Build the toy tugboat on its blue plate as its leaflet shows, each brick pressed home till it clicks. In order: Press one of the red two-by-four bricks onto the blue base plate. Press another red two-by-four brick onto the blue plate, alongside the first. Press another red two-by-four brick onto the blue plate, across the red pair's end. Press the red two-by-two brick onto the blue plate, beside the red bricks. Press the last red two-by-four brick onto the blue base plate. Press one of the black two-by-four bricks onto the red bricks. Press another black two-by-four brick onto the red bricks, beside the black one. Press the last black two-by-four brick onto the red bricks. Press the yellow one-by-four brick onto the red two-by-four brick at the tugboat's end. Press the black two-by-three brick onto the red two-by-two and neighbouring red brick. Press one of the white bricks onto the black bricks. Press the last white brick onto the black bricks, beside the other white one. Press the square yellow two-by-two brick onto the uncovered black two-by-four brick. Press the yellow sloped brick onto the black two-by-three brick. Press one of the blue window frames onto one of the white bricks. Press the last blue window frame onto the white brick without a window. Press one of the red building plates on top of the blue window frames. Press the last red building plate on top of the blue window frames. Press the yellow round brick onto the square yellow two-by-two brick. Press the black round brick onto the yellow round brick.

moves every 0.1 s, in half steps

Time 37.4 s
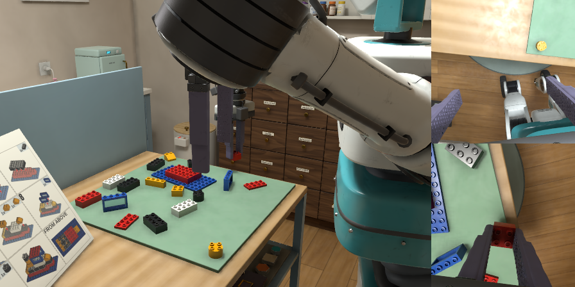C519 R519615548501600499579500562030e593531549 L503556396500600500527500596128e506502322

R443496590501504501500e442488491
R445500586
R447500580503504503500
R463508561
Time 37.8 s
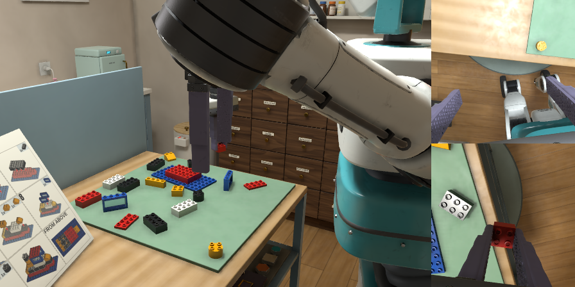C519 R508614566500600499580501560030e580530547 L503556396500600500527500596128e506502322

R475510543503504500500
R488508521
hold
hold
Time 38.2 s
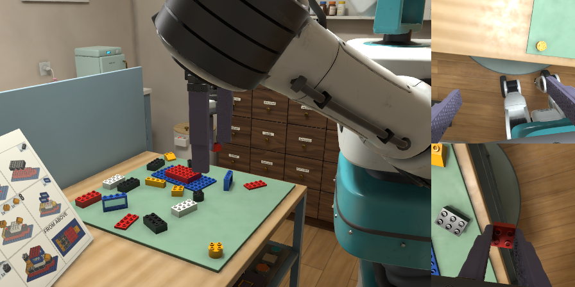C519 R505616569500600500581500559030e574531545 L503556396500600500527500596128e506502322

R500500500
B500500501
R500500500 B500500511
B500500527
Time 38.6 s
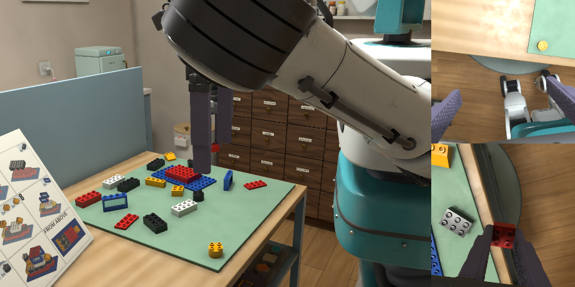C519 R502616568500600500580500560030e573531545 L504556394500600500525500597128e507502321

R497498497 L500500497 B500500545
B500500556
R497500497 B500500560
B500500556
